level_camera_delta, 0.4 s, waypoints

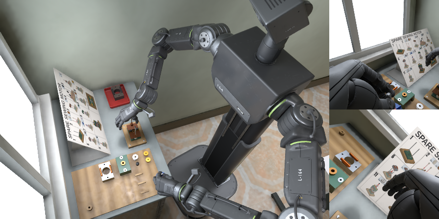R -92 1037 594, 0 100 1, -92 1 -39, 70, tips 12 -2 104, 18 81 105, 3 81 105, -10 81 102, -23 79 90. L 61 927 317, -9 78 62, 99 10 1, 1, tips 13 -31 105, 21 -45 106, 5 -45 106, -9 -36 47, -18 -35 43. Base. Camera 1220, 6 83 55, 100 -8 0

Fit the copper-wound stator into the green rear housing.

R471523395500500500499t500500500i500500500m500500500r500500500l499502499 L501499500500500500499t503488496i498506498m500505497r500501500l501501501 B500500500
